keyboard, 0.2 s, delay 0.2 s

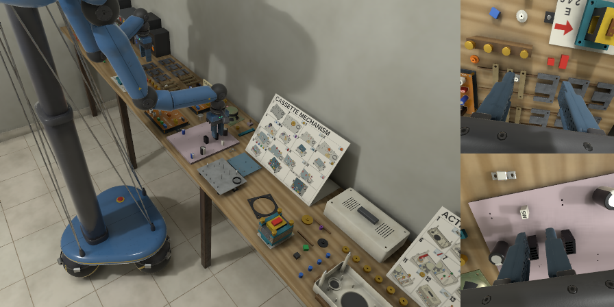R -17 1013 1312, -1 100 0, -81 0 -59, 25. L -426 887 1816, 0 100 0, -57 0 82, 60. Base. Camera 1068, 3 65 76, 100 -4 0

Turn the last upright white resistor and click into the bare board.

R> d3 f3 s2
